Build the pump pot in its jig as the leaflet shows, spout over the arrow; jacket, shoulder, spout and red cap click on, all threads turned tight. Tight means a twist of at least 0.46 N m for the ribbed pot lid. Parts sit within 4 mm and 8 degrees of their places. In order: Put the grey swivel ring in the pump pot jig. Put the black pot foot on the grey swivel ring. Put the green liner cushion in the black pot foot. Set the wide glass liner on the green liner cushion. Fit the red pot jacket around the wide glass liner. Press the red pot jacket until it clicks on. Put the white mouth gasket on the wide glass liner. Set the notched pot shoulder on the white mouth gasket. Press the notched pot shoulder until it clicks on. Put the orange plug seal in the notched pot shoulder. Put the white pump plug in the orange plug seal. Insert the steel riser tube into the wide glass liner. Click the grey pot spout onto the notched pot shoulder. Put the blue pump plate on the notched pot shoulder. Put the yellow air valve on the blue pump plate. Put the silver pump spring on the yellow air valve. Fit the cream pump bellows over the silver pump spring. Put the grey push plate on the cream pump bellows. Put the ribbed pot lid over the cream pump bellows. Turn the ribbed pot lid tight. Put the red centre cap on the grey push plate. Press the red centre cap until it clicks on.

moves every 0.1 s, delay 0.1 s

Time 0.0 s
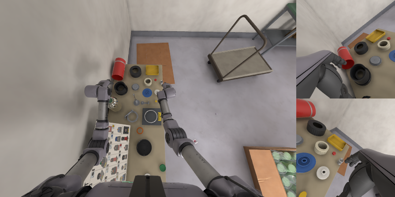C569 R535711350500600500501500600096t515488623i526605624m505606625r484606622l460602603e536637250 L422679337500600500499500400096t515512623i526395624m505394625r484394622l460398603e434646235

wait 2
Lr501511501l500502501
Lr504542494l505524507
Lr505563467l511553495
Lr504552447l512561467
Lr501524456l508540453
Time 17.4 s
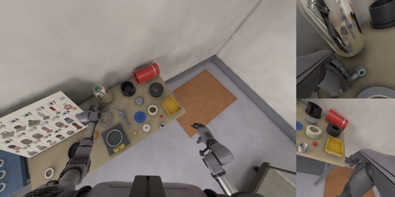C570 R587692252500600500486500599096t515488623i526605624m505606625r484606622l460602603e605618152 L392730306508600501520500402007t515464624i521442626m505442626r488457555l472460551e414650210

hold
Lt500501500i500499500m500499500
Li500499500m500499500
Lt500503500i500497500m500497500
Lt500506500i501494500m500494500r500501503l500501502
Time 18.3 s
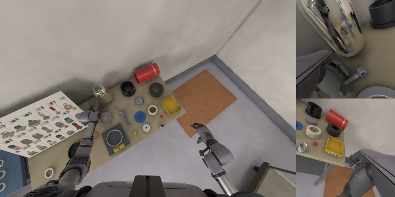C570 R587692252500600500486500599096t515488623i526605624m505606625r484606622l460602603e605618152 L392730306508600501520499402023t515472625i522434626m505434626r488458560l473462555e414650210

L500498500501500500500r500502504
L500489500
L500479500
L500474500r500500501
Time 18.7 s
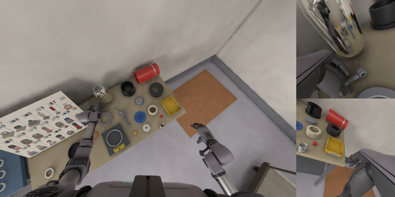C570 R587692252500600500486500599096t515488623i526605624m505606625r484606622l460602603e605618152 L392729306508600502520500402024t515473625i522433626m505433626r489460565l473462559e414650209

L500475500
L500484500
L500495500
hold
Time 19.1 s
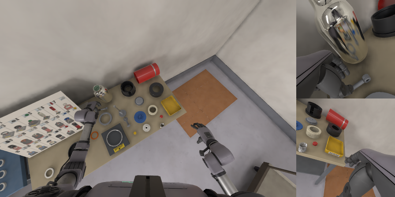C570 R587692252500600500486500599096t515488623i526605624m505606625r484606622l460602603e605618152 L392719306508600502520500402024t515473625i522433626m505433626r489460566l473462559e410649205

hold
L500500500500500501500
hold
Lt500502500i500496500
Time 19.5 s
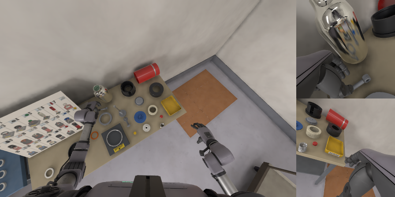C570 R587692252500600500486500599096t515488623i526605624m505606625r484606622l460602603e605618152 L392719306507600502520501402024t515473625i522433626m505433626r489460566l473462559e410649205

Lt499517502i502479499m500489500r500500506l500501502
Lt499541498i504461495m500465497r500491528l501501515
Lt500555487i505448485m500446487r497452547l496477541
Lt501548481i505457482m500447481r493415532l487435537
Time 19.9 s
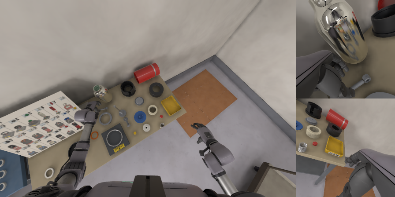C570 R587692252500600500486500599096t515488623i526605624m505606625r484606622l460602603e605618152 L392719306507600502520501402057t514489627i524414625m505421626r489460575l473463563e410649205

Lt501529483m500467483r493423511l482414507
Lt501512490i502484488m500484489r496454491l486434482
Lr498483492
Li501493494r499490494l498492491
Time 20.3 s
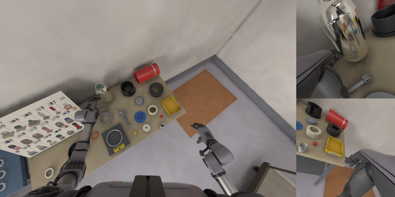C570 R587692252500600500486500599096t515488623i526605624m505606625r484606622l460602603e605618152 L392719306507600502520501402096t515537608i529371607m505369607r482377608l457383591e410649205

Li500498498
Li500500501
Li500502502
Li500502502
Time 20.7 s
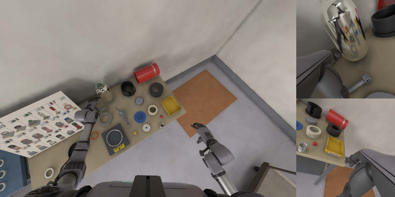C570 R587692252500600500486500599096t515488623i526605624m505606625r484606622l460602603e605618152 L392719306507600502520501402096t515537607i529366603m505367605r481367602l455375582e410649205

Li500502501
hold
hold
hold
